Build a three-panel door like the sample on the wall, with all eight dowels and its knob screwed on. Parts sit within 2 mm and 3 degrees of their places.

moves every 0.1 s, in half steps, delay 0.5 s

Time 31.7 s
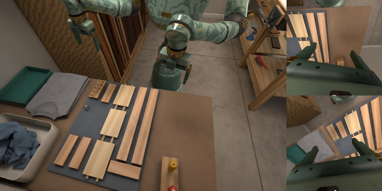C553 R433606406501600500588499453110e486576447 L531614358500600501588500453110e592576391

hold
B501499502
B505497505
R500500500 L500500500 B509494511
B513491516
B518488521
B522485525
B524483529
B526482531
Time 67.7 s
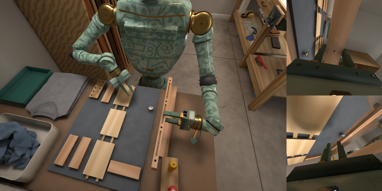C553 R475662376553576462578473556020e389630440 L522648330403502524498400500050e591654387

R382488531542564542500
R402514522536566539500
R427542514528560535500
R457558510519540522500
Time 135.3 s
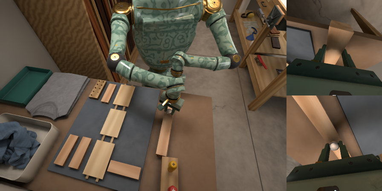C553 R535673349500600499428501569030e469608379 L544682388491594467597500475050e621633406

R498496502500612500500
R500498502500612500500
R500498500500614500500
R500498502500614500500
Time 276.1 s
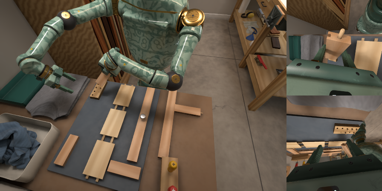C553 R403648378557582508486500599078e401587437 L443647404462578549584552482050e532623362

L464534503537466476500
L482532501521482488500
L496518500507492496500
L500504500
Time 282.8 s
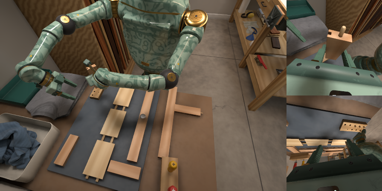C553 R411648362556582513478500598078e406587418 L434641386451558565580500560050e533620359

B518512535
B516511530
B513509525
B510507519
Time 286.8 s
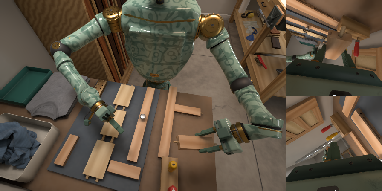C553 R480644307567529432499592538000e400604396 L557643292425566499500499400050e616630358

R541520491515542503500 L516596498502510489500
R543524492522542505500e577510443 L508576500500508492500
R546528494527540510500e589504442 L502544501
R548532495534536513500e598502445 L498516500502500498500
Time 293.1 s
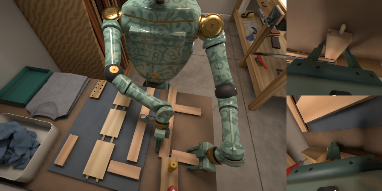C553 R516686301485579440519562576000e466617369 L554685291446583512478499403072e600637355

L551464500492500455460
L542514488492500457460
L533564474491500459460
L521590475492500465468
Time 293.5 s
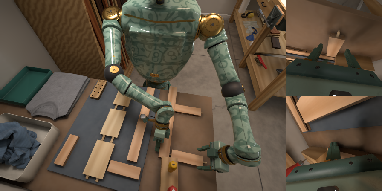C553 R516686301485579440519562576000e466617369 L565675290455588510477500403072e609631355

L507584484493500477500
L499558494495500487500
L498528499
hold
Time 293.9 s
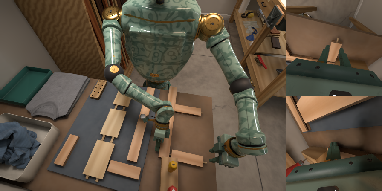C553 R516686301485579440519562576000e466617369 L576672289484599504477500403018e609629353

hold
hold
hold
hold
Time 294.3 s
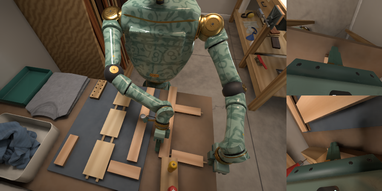C553 R516686301485579440519562576000e466617369 L577687286499600500477500403000e604632353

L499500502
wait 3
L498498500
R502498500 L494498501
L490500502
R504498501 L489500505
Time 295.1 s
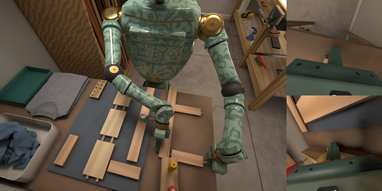C553 R516686301485579440519562576000e466617369 L577688286499600500477500403000e604632353

L489498505
R504500501 L487498505
R506500501 L482498504
R510498500500498498500 L481500504500500502500
R512498499 L477500505
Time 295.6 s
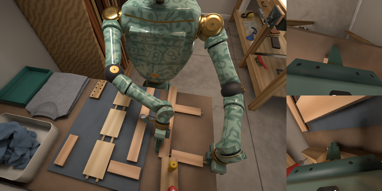C553 R516686301484579440519562576000e466617369 L576688286499600500477500403000e603632353

R514498499 L473498508
R516498498 L471498507
L471500507
R518498500 L469500507
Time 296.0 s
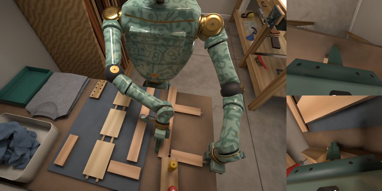C553 R516686301484579440519562576000e467617369 L575688286501600499477500403000e603633353

R520498499 L467500508
R522498499 L465498508
L465498508
R524498499 L463500509
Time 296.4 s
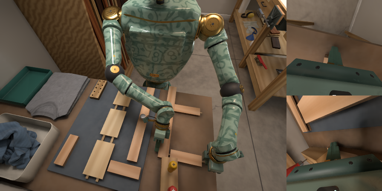C553 R515686301483579441519562576000e467617369 L574687287502600499478500403000e602633353

L461500509
R527498500 L461498507
R527498500 L459498507
R529498500 L457500508
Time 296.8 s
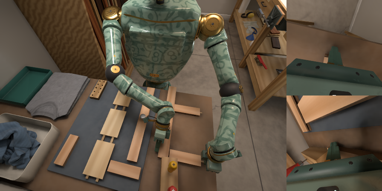C553 R516686300482579441519562576000e467617369 L573687287503600499478500403000e602633353

R531498499 L453498509
R500500500500500500500 L500500500500500500500
hold
hold
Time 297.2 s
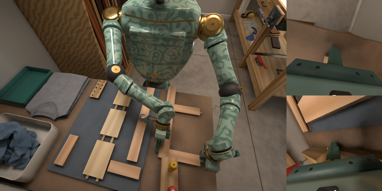C553 R516686300482578441519562576000e468617369 L572687287504600499478500402000e601633353

L499498502
hold
hold
R499472502 L502484501
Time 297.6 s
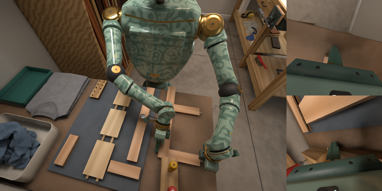C553 R515686300481578441519562576000e468617369 L572688287507600498478500402000e601633353

R495446503500500498540 L506470501
R486426503498502499540 L510462498
R478420501495508497540 L510468498
R446420498488524492539e446458490 L506482499
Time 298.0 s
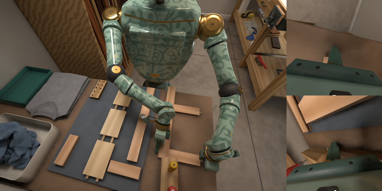C553 R515686300481578441519562576000e468617369 L572688287505600499478500402000e601633353

R415428497481536488500e429462496 L502494502
R391440498478542485500e415472503
R381452499475542481500e409482513
R375462500475542481500 L500498500
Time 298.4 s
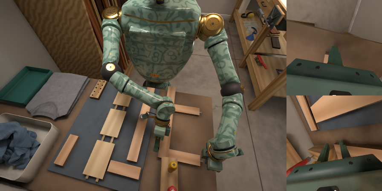C553 R513672301481578440521563575042e461611367 L573681287505600499478500402000e603631352

R373468501477540479500
R373476503479536478500
R374480504480534476500
R374486506482534473500e411496549
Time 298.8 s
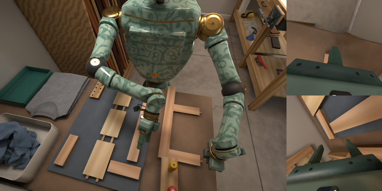C553 R493660300473571435547569555072e444604367 L573681287505600499478500402000e603631352

R376488506483532471500e414492555
R377492508485528471500e418496562
R377498510488528468500e423498567
R378504512491528463500e432498569
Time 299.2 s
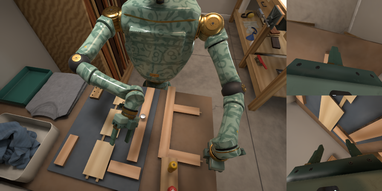C553 R470655300467566432567567532072e430604372 L573681287505600499478500402000e603630352

R380512513495526460500e439498572
R382522515498524457500e448498567
R389536515502526454500 L500500502
R403552514506526455500
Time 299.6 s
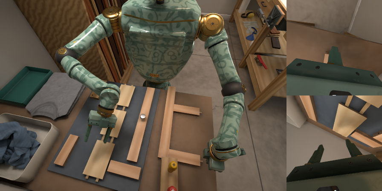C553 R440653301466566433586550506072e407603387 L573681287505600499478500402000e603631352

R419566515509522459500
R449566510507516470500
R475556506504510483500
R493532504
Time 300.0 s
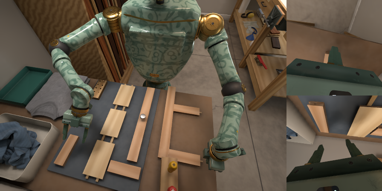C553 R416658304475574438597521487072e396603401 L573681287505600499478500402000e603631352

R499510502
hold
hold
hold
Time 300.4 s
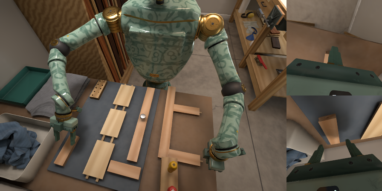C553 R404671306486582444597500475072e395607405 L573681287505600499478500402000e603631352

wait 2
R500512498
R497524495
R497534495
R499534496
R500532502
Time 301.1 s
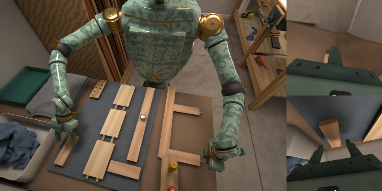C553 R403673306486582444597500475072e395608405 L573681287505600499478500402000e603631352

R500526502
R500516502
hold
hold
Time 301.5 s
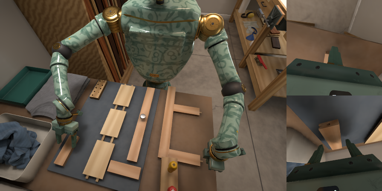C553 R403678305486582445597500475072e397611403 L573681287505600499478500402000e603631352

R500498502500500500460
R500500500500500500460
R500500500500500500460
R500500500500500500490
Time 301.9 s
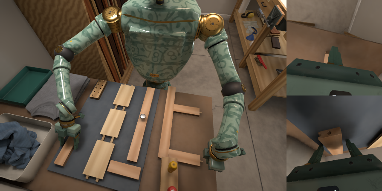C553 R403683305486582444597500475072e398613403 L573681287505600499478500402000e603631352

R500500502500500500490
R500500502500500500490
hold
hold
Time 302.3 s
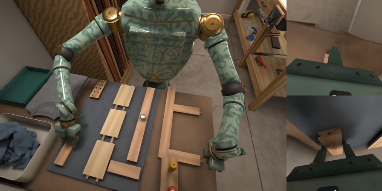C553 R403683305486582444597500475050e398613402 L574681287505600499478500402000e603631352

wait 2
R502480500
R508460500e492476502
R531448499
R562454500
R590466498
R608474496
R618484495
R620488497e536504453 L500494502
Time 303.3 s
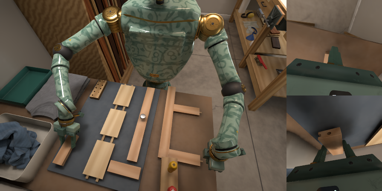C553 R406677305486582444597500475050e397609403 L573680287505600499478500402000e603631352

R618492497e542504449 L500472502
R616492496e549508448 L500442500
R618494497e558510448 L500412500
R620492497e564510448 L500394502
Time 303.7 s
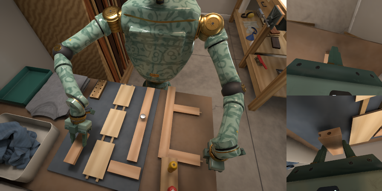C553 R427671304486582445597500475050e401609397 L573681287505600499478500402000e603631352

R616492498e566508450 L502386501
R608492498 L500388502
R585490497 L500406500e520428481
R561490498 L500430502
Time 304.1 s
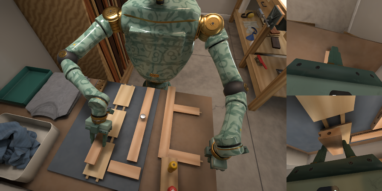C553 R451670304486582445597500475050e411611386 L573670287505600498478500402000e605627350

R533494501 L500460502
hold
R500500502498500500500
hold
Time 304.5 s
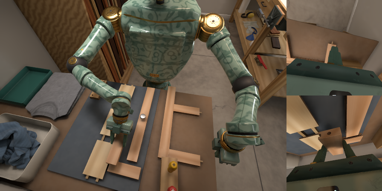C553 R474669303486582445597500475050e424612377 L573648287505600498478499403000e609614346

hold
hold
B498501493
B494503482
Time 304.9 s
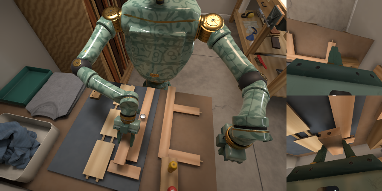C553 R478668303486582444597500475050e427612376 L573643287505600499478500402000e609609345

B489505468
B485507456
R499496502 B482509445
L501498502 B479511436
B476512428
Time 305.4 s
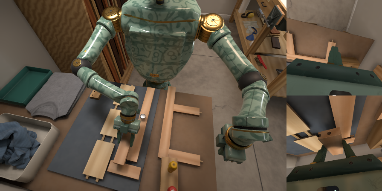C553 R476668304485582445596500474050e426613379 L572643286505600499477500403000e608609344

B475513423
B474513422
B474513422
B475512426
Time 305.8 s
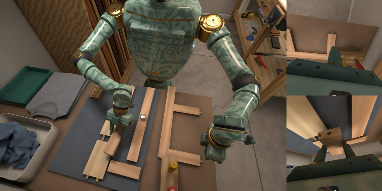C553 R462668317478582447592500461050e423612401 L554643287505600498464500407000e597609338

B477512431
B480510440
B483508449
B487506460
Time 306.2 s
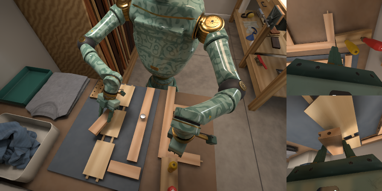C553 R443668343467582453581500441050e423613434 L527643293504600497444500417000e579609334

B491504473
B496502488
hold
hold
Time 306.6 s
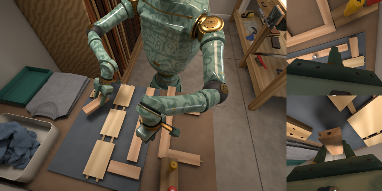C553 R432668368458582460568500427050e429613459 L505643303504600496429500430000e565609333

hold
hold
R499476502506488511500
R496458499515474526500
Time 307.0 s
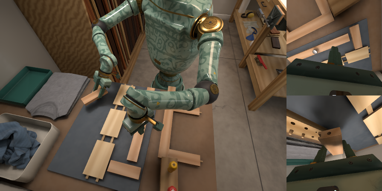C553 R430668377456582463563499423050e432613466 L497643308503600496425500434000e561609333

R490452496529458543500
R488458495540446558500
R485466493546442563500
R484474494549442563500e507464474
